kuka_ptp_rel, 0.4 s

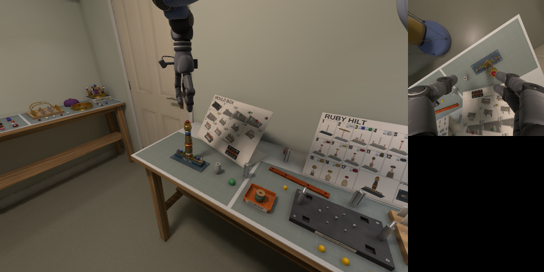R joints 141 3 -121 82 -73 55 141, 755 92 1187, -1 -1 -100, 93 36 -1, 80, tips 0 -52 176, 15 51 178, -15 50 178. Torso joints 521. Base. Head 2 28. Camera 147 1 1365, 88 3 -47, 3 -100 0

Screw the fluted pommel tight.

END
